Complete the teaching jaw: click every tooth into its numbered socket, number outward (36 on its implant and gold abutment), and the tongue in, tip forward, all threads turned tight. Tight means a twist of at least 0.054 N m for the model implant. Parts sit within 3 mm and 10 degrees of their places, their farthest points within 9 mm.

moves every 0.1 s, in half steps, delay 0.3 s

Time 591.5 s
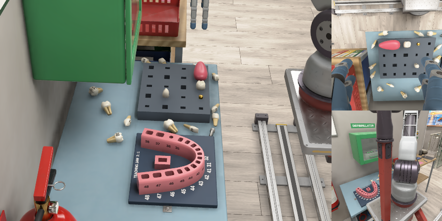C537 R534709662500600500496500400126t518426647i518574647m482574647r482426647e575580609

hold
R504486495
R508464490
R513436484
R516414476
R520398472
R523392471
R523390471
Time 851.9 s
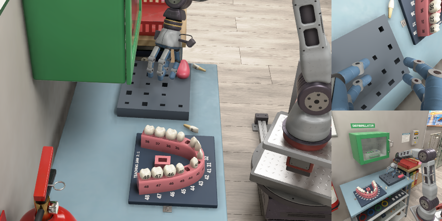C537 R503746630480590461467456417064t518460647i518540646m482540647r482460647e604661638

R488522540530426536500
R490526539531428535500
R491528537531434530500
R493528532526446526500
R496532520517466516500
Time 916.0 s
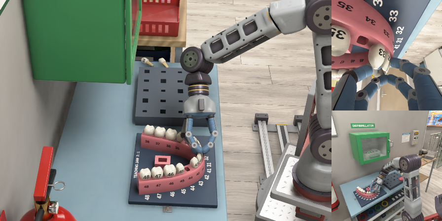C537 R532753545505570429600501508008t517488646i518512645m482506645r482496646e608659576

Rt501523488i500467481m500469480r500531478
Rt501524488i500466481m500468479r500532478
Rt501522489i500468483m500470481r500530480
R500516500t501510496i500484494m500485493r500515492
R500504500t500499500i500499500m500500501r500500501
R500498500i500501500m500501500r500499500
R500496500
R498496499t500500499i500500499m500500499r500499499
Rt500499499i500501499m500501499r500499499
R500498500t500494500i500505500m500506500r500494500
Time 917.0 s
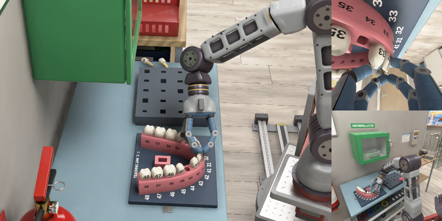C537 R532753545506571429600500508012t517486646i518514646m482509646r482495646e608659576

Rt501493501i500508501m500510501r500489501
Ri500506501r500488501
Rt501498501i500503501m500506501
R500494500t501501501i500499501m500503500r500495500
R500472500
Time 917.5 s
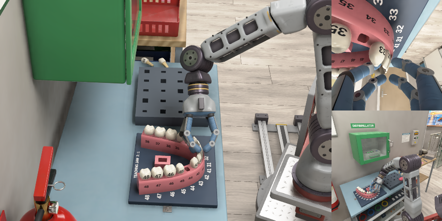C537 R532752545505570429600500508024t517480646i518520646m482515646r482487646e608659576

R499456508502494505500t500498500i500501500m500504500r500496500
R500458532509482519500t500495500i500504500m500506500r500494500
R497468559516466535500
R497482585522450546500t500497500
R495496602526440552500i500502500
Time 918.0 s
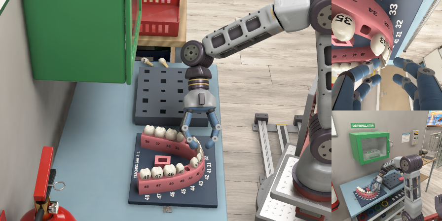C537 R532746546505572431599503511026t518479647i518521647m482521647r482479647e613658576

R494502608530434554500
R493504610531432550500
R492506614533428546500
R489508615534426542500
R487506616536424539500
